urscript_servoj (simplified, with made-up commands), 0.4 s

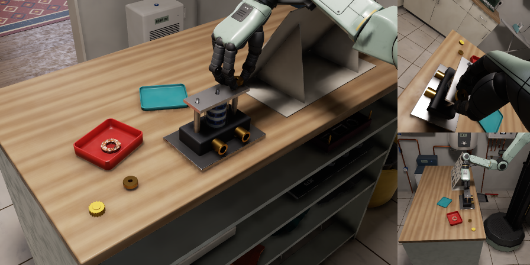R joints 16 22 85 37 -102 -77, 603 -26 146, -1 0 -100, 34 94 -1, 20, tips 19 37 148, 31 75 149, 8 77 149, -13 50 71. Torso joints 834. Camera 208 685 628, 45 -64 -62, -81 -58 2
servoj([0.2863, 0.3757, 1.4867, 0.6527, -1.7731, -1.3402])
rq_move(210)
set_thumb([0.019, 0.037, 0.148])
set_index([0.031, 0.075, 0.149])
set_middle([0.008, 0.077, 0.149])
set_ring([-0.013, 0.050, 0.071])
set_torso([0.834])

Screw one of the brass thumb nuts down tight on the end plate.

servoj([0.2440, 0.1893, 1.7572, 0.4468, -1.4843, -0.7340])
rq_move(244)
set_thumb([0.022, 0.057, 0.141])
set_index([0.029, 0.065, 0.146])
set_middle([0.008, 0.068, 0.145])
set_ring([-0.013, 0.051, 0.068])
